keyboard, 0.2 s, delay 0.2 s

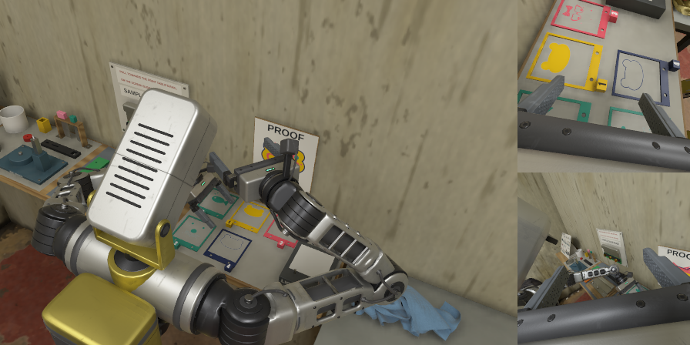R -9 526 686, -49 7 87, 87 3 49, 110. L -74 976 963, 66 68 -32, -44 0 -90, 110. Camera 1026, 3 64 76, 100 -4 0

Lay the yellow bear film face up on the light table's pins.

L> d9 f11 s4 x78
